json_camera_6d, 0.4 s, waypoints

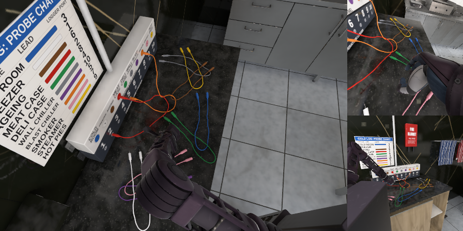R -40 81 870, -39 30 87, 64 -59 49, 13, tips 15 21 90, 14 57 91, 5 37 62, -8 34 56, -18 33 50. Base. Camera 903, -3 -50 -87
{"arm": {"position": [-0.040, 0.081, 0.870], "rotation": [-0.661, -0.749, -0.037, 0.643, -0.592, 0.486], "gripper": 0.013, "thumb": [0.015, 0.021, 0.090], "index": [0.014, 0.057, 0.091], "middle": [0.005, 0.037, 0.062], "ring": [-0.008, 0.034, 0.056], "little": [-0.018, 0.033, 0.050]}, "base": [0.000, 0.000, 0.000]}

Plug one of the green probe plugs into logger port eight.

{"arm": {"position": [0.034, 0.003, 0.967], "rotation": [-0.608, -0.794, -0.011, 0.753, -0.581, 0.308], "gripper": 0.013, "thumb": [0.014, 0.021, 0.090], "index": [0.014, 0.057, 0.091], "middle": [0.005, 0.037, 0.062], "ring": [-0.008, 0.035, 0.056], "little": [-0.017, 0.033, 0.049]}, "base": [0.000, 0.000, 0.000]}
